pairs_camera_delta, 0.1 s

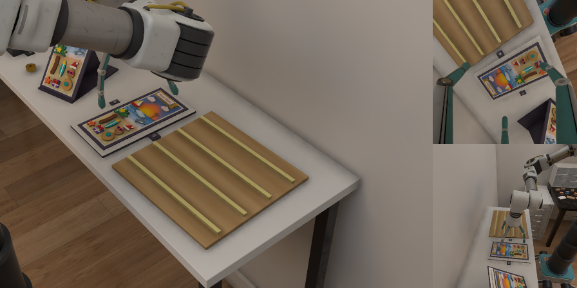R -185 -140 1424, 10 71 70, -93 -18 31, 175, tips 0 -96 200, 83 48 200, -83 48 200. Base. Camera 925, 0 -76 -65

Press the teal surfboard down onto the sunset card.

position x=+9 y=+9 z=+43 rotation rx=+3.0 ry=+2.2 rz=-2.6 index index_x=+0 index_y=+0 index_z=+0 middle middle_x=+0 middle_y=+0 middle_z=+0 | base forward=+0 left=+0 turn_left=+0.0
